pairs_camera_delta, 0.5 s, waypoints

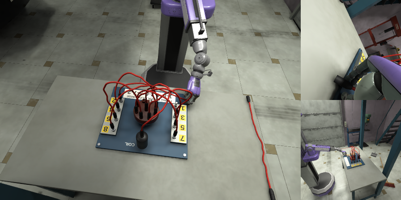R 209 0 988, -40 63 66, 3 73 -68, 24, tips 15 28 122, 23 67 123, 6 67 123, -8 31 76, -18 31 67. Base. Camera 823, 2 -57 -82

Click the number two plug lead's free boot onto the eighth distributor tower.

position x=+4 y=+0 z=+1 grip=+1 thumb thumb_x=+0 thumb_y=+0 thumb_z=+0 index index_x=+0 index_y=+0 index_z=+0 middle middle_x=+0 middle_y=+0 middle_z=+1 ring ring_x=+0 ring_y=+1 ring_z=+3 little little_x=+0 little_y=+1 little_z=+3 | base forward=+0 left=+0 turn_left=+0.0
